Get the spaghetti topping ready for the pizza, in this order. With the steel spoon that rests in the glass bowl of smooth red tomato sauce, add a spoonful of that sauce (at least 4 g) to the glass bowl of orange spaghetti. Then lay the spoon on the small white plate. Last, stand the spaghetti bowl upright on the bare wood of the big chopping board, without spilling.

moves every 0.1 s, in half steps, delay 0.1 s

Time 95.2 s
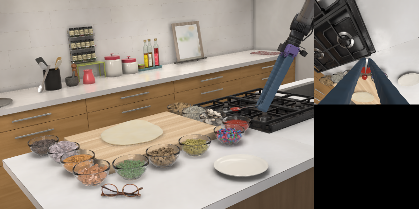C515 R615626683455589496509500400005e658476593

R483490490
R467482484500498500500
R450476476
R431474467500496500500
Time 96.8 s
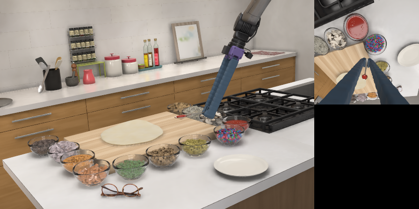C515 R543621652457590491520500402005e620465576

R401498454499496503500
R401498454499494503500
R402498456500494504500
R401498454500496504500
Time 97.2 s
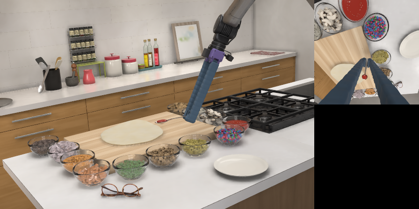C515 R521622642458590489523500403005e608467573

R404500455500496504500
R402500456500496504500
R399498455499496503500
R401496454499496503500
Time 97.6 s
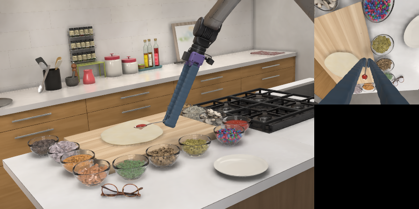C515 R499622632458590488526499404005e595470569

R401498454500496504500
R401498454500496504500
R399498455500496504500
R400498457500496504500
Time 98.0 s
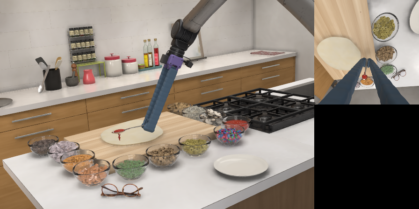C515 R476623622459590486530499405005e583475566

R402498456500496504500
R404498457500496504500
R409498457500496504500
R423498464500496504500
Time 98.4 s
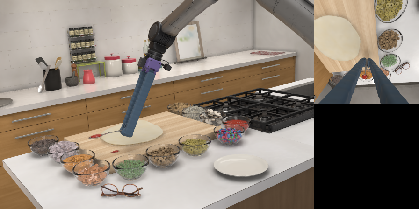C515 R455624613459590485533499406005e570482562

R440496472
R461496480
R477496488
R490496493501498502500
